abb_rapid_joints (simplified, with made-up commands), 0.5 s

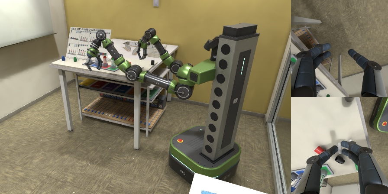R joints -37 89 56 -18 -101 -162, 655 170 850, 8 6 -100, -98 -16 -9, 7, tips 0 -12 145, 12 12 147, -12 12 147. L joints 34 94 47 -34 -111 -147, 593 640 866, 0 0 -100, 2 100 0, 44, tips 0 31 145, 12 -30 146, -12 -30 146. Torso joints 40. Base. Camera -882 1322 1437, 70 -55 -45, -61 -79 2
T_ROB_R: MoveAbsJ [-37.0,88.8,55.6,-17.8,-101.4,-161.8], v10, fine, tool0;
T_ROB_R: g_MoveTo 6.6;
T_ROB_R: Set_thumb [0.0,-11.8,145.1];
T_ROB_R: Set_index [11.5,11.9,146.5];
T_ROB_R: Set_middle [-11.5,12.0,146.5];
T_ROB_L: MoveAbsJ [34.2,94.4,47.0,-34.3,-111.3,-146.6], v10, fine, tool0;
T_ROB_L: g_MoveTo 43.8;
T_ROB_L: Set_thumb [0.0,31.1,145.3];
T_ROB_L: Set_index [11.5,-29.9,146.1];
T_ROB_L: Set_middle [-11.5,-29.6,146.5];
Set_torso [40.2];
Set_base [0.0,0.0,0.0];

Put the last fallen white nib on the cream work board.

T_ROB_R: MoveAbsJ [-39.0,89.5,45.7,-17.1,-97.7,-161.0], v150, fine, tool0;
T_ROB_R: g_MoveTo 0.0;
T_ROB_R: Set_thumb [0.0,-6.8,142.9];
T_ROB_R: Set_index [11.5,7.7,145.2];
T_ROB_R: Set_middle [-11.5,7.8,145.2];
T_ROB_L: g_MoveTo 43.5;
T_ROB_L: Set_thumb [0.0,31.2,145.2];
T_ROB_L: Set_index [11.5,-29.3,146.1];
T_ROB_L: Set_middle [-11.5,-29.6,146.4];
Set_base [-0.2,0.0,0.0];
